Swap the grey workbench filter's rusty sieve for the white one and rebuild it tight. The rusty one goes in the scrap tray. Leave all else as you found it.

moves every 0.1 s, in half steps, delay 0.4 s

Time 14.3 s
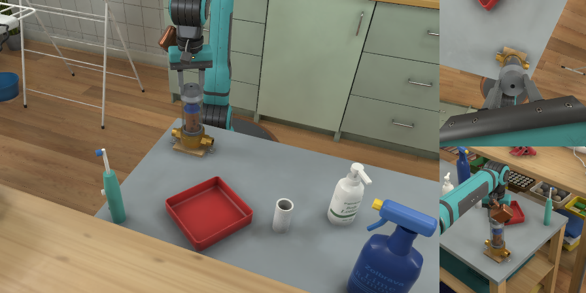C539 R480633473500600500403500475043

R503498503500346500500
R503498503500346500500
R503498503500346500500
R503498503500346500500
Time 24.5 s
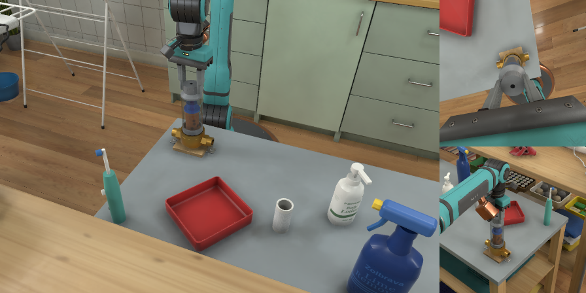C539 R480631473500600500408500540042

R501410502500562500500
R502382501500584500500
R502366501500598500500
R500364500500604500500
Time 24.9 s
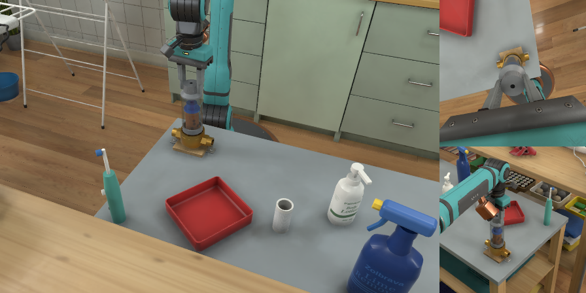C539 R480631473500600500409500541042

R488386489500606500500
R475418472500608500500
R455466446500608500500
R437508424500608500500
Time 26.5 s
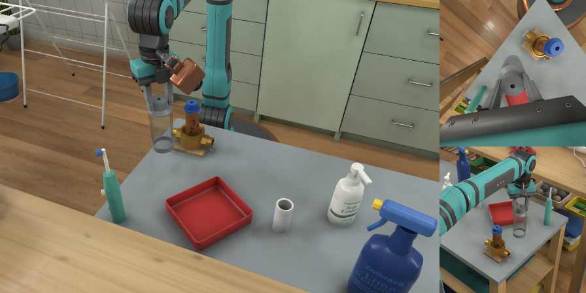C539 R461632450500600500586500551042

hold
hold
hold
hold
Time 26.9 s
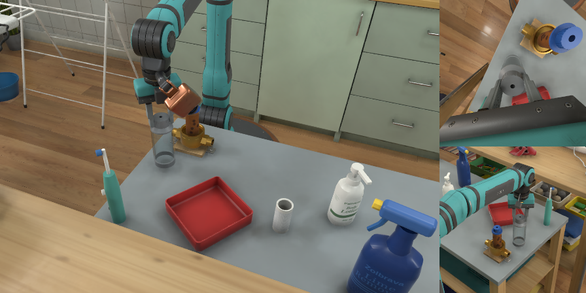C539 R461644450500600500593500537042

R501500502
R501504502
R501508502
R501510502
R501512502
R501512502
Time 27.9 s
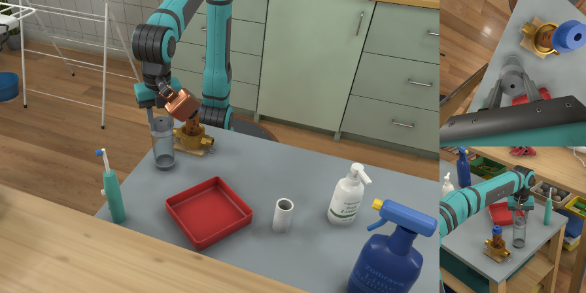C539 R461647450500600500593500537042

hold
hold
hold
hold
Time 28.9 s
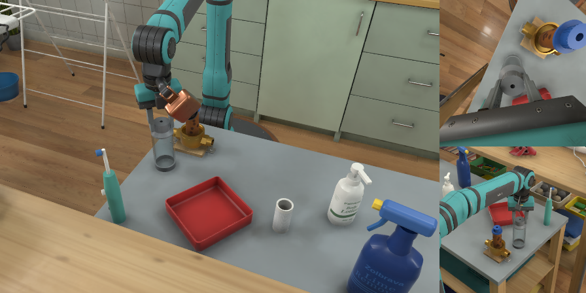C539 R461647450500600500593500537042

R499486502498518501494
R499474502498540501500
R501458502500572500500
R501450504500598500500
R507448509500616500500
R514452519500622500500
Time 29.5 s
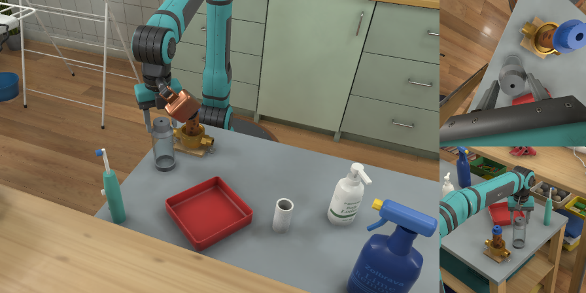C539 R461647450500600500593500536059

R526462532501624502500
R536470546501626502500
R546480558501626502500
R552488566498626501500
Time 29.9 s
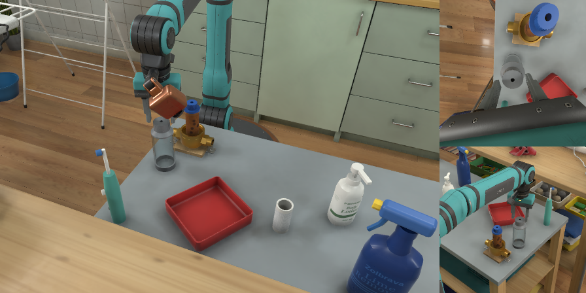C539 R461640450500600500600500491053

R555494570500626500500
R555496570500626500500
R549498563500626500500
R545500554500622500500
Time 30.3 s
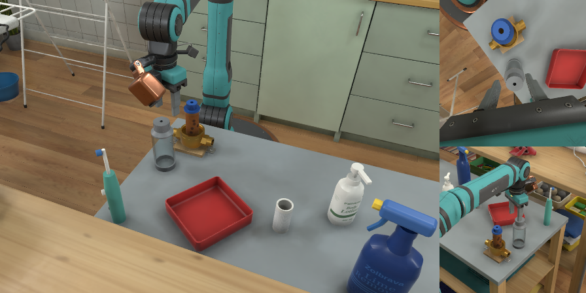C539 R466635455500600500572501430053

R535500544500608500500
R526500534500586500500
R519500524500554500500
R513498517500528500500
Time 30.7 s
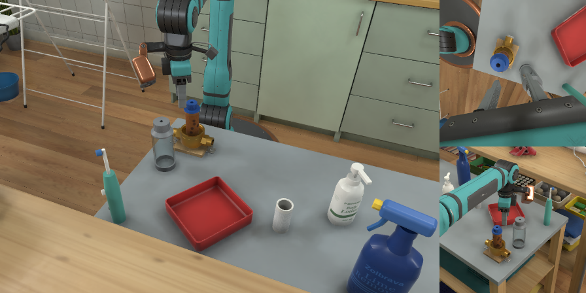C539 R474635466500600500512500401053

hold
hold
R503498503
hold
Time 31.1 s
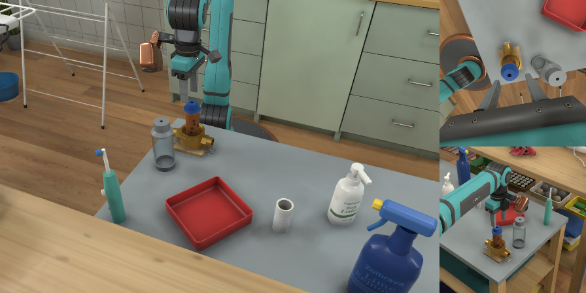C539 R479635472500600500461500408053

hold
hold
hold
R501506502500520500500
R501514502500542500500
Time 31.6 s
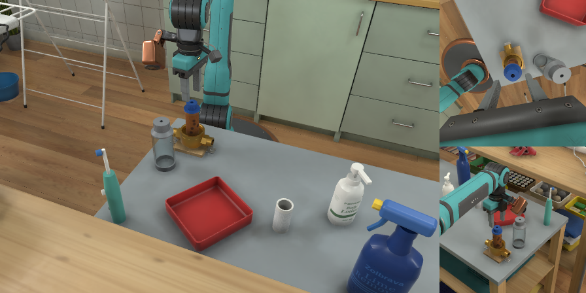C539 R480635473500600500457500410053

R501524502500574500500
R501530502500600500500
R501530502500618500500
R501528502500622500500
R501522502500608500500
R502518501500586500500
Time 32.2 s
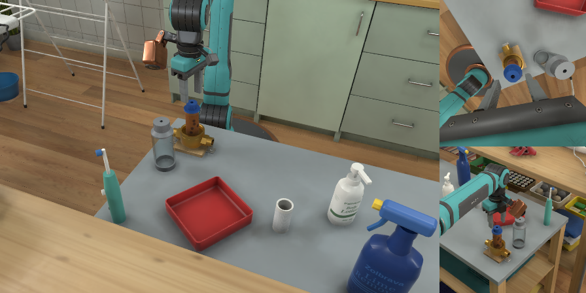C539 R480636473500600500446500416053

R502516501500556500500
R501512502
R501508502
R501504502500502500460
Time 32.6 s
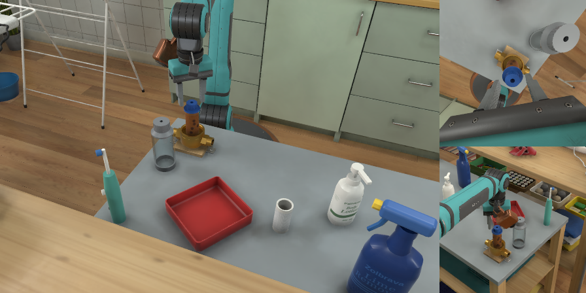C539 R480641473500600500408500462053

R501500502500500500460
R501498502500500500460
R501498502500500500470
hold
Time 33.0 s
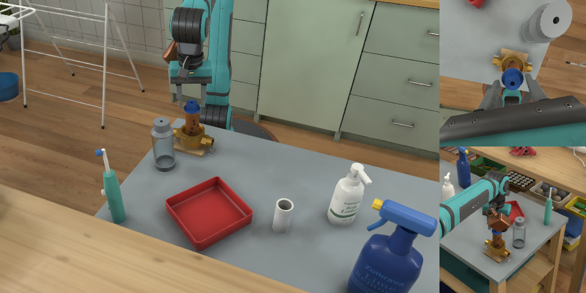C539 R480644473500600500400500492053

hold
R501498502500454500500
R501498502500408500500
R501498502500370500500
R501498502500354500500
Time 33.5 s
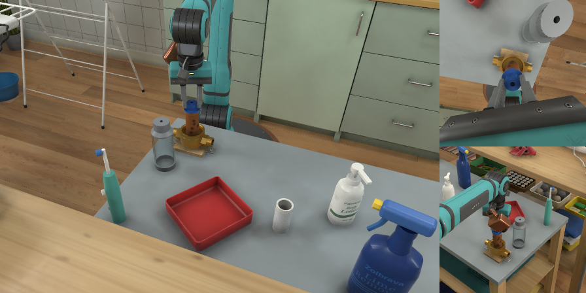C539 R480645473500600500400500492030

R501498502500350500500
R501498502500348500500
R501498502500348500500
R503498503500348500500
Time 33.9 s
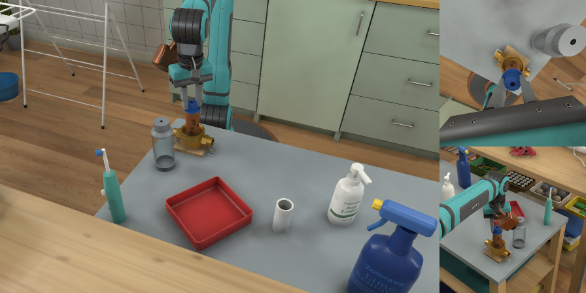C539 R480644473500600500414500449030

R503498503500346500500
R503498503500346500500
R501498504500346500500
R501498504500348500500
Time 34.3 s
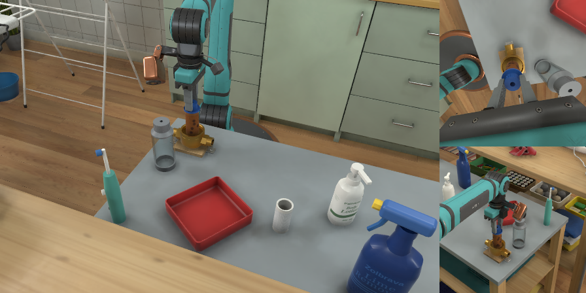C539 R480644473500600500469500405030

R501498504500348500500
R502498506500348500500
R502498506500348500500
R502498506500348500500
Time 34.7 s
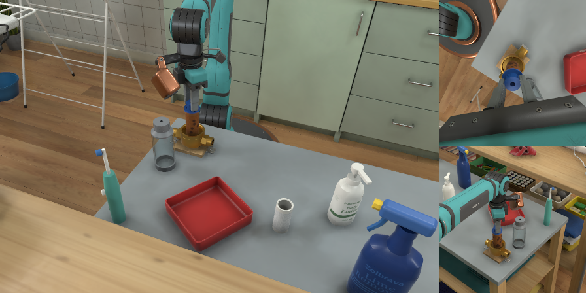C539 R480644473500600500558500419030

R502498506500346500500
R500498506500346500500
R500498506500346500500
R500498506500348500500
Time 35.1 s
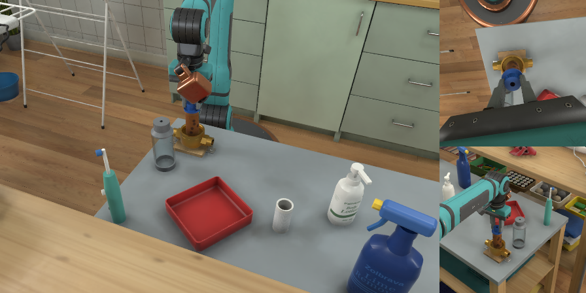C539 R480644472500600500599500488030

R499498504500348500500
R499498504500348500500
R499498504500348500500
R499498504500348500500
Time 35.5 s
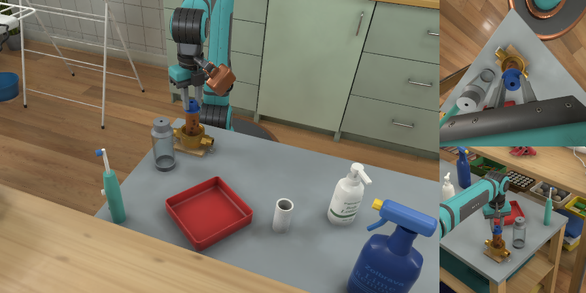C539 R480644472500600500582500557030

R499498504500348500500
R499498504500346500500
R499498502500346500500
R499498502500354500511
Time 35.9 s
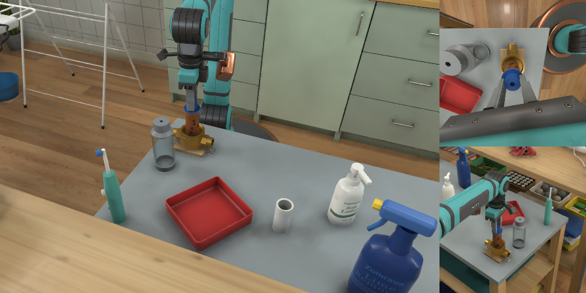C539 R480644473500600500514500599030

R499498502500394500500
R501498502500438500500
hold
R501496502500500500500
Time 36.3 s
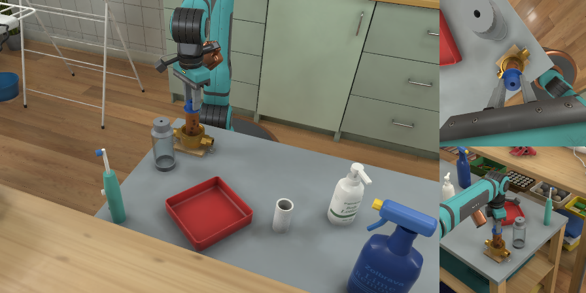C539 R480644473500600500429500570033

R501496502500544500500
R501498502500590500500
R501498502500626500500
R501498502500644500500
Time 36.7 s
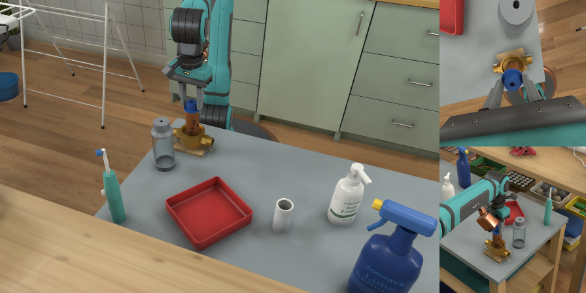C539 R480644473500600500408500540041

R501498502500650500500
R501498502500652500500
R501498502500652500500
R501498502498652501500
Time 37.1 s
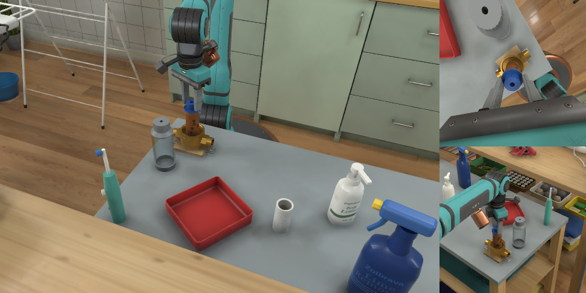C539 R480644473500600500436500577041

R501498502498652501500
R501498502498654501500
R501498502500654500500
R501498502500652500500
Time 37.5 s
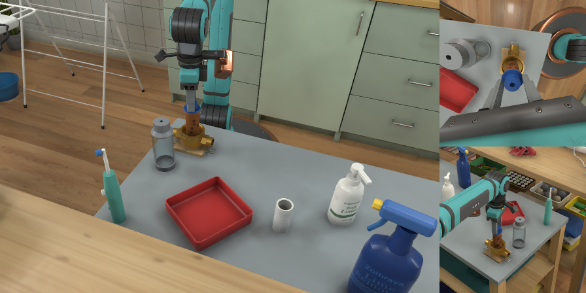C539 R480644473500600500512500599041

R501498502500652500500
R502498501500652500500
R502498501498652501500
R502498501500652500500
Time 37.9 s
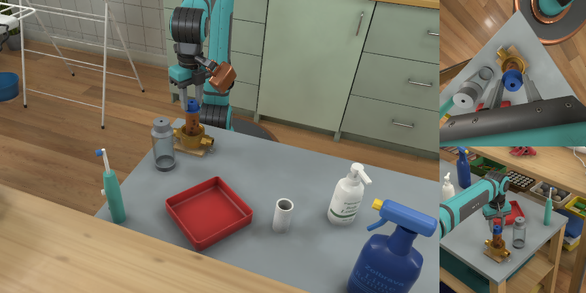C539 R480644473500600500575500566041

R501498502501652502500
R501498502501652502500
R501498502501652502500
R501498502500654500500
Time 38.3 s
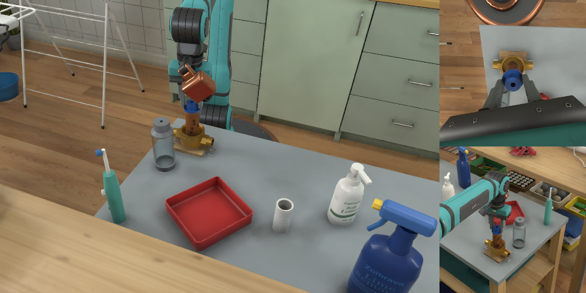C539 R480644473500600500598500479041

R501498502500654500500
R501498502500652500500
R501498502501652502500
R501498502501652502500
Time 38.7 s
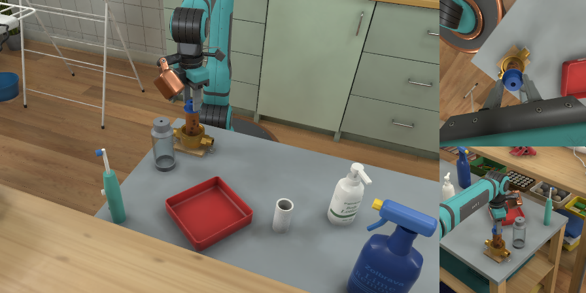C539 R480644473500600500551500414041

R502498501501652502500
R502498501500652500500
R502498501500652500500
R501498502500646500500
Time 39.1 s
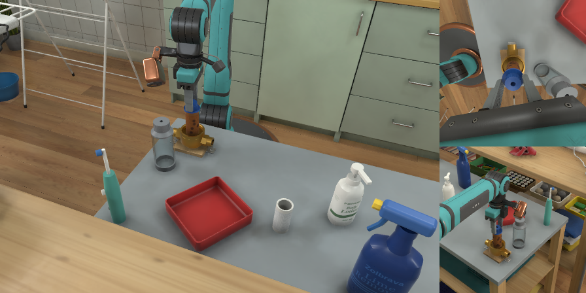C539 R480644473500600500471500404041

R501498502500608500500
hold
hold
R501498502500508500460
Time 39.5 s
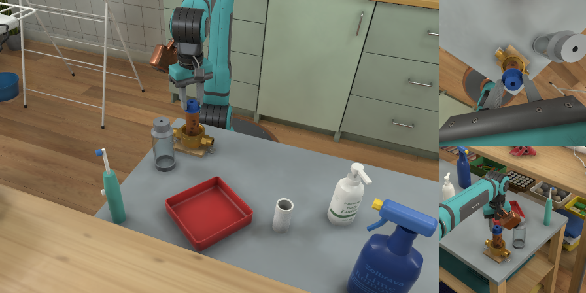C539 R480644473500600500415500448041

hold
hold
hold
hold
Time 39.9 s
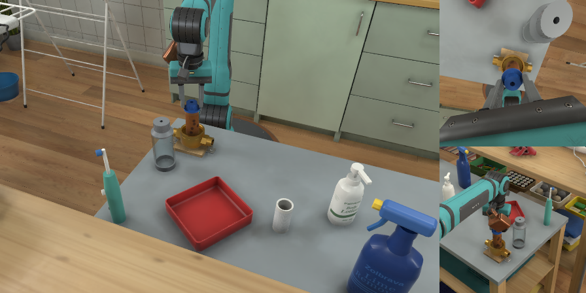C539 R480644473500600500400500492041

hold
R501498502500454500500
R501498502500408500500
R501498502500370500500
R501498502500354500500
R501498502500350500500
R501498502500348500500
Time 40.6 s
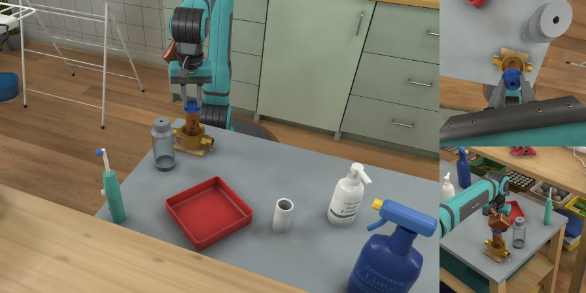C539 R480644473500600500400500492029

R502498501500348500500
R503498503500348500500
R503498503500348500500
R503498503500346500500
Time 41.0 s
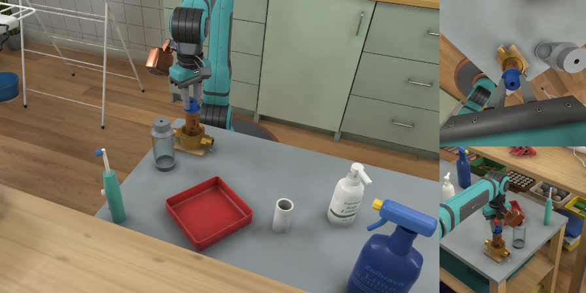C539 R480644473500600500434500425029

R503498503500346500500
R501498504500346500500
R502498506500348500500
R502498506500348500500
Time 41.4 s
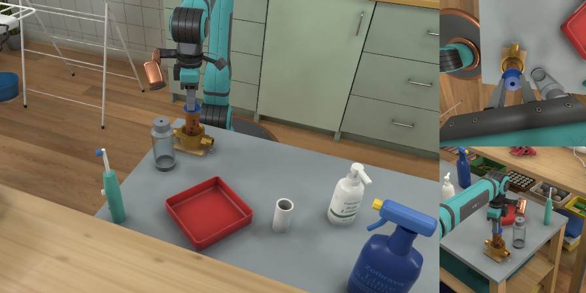C539 R480644473500600500500500400029

R502498506500348500500
R502498506500348500500
R502498506500346500500
R500498506500346500500
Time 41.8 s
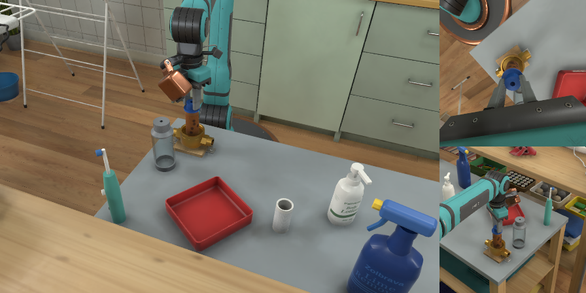C539 R480644472500600500580500440029

R500498506500346500500
R500498506500348500500
R500498506500348500500
R499498504500348500500
